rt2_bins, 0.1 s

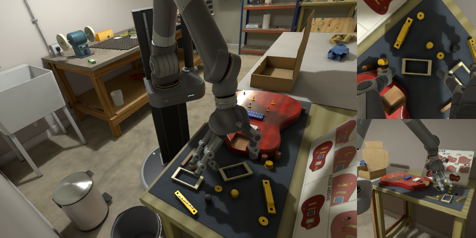R 613 96 919, 28 4 -96, 0 -100 -5, 103, tips 0 -64 176, 30 124 157, 0 62 178, -30 124 157. Base. Camera 995 -121 1386, -81 13 -58, 24 96 -11

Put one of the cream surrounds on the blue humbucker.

0 129 129 122 126 142 128 81 128 128 128 128 128 128 128 128 128 128 128 128 128 128 128
